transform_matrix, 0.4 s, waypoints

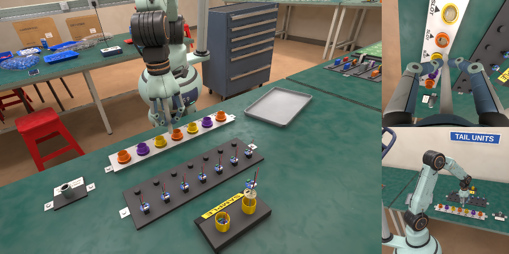R 356 -238 102, 1 1 -100, 97 -24 1, 10, tips 0 -13 146, 11 7 146, -11 6 147. Base. Camera 853 -441 439, -72 40 -57, 54 84 -9
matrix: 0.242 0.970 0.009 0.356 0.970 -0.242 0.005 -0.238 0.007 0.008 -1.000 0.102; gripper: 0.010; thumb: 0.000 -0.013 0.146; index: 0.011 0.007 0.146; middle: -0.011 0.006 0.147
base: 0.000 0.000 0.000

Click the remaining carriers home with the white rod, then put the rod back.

matrix: 0.242 0.970 0.008 0.361 0.970 -0.242 -0.004 -0.384 -0.002 0.009 -1.000 0.103; gripper: 0.000; thumb: 0.000 -0.008 0.144; index: 0.007 0.003 0.143; middle: -0.006 0.004 0.143
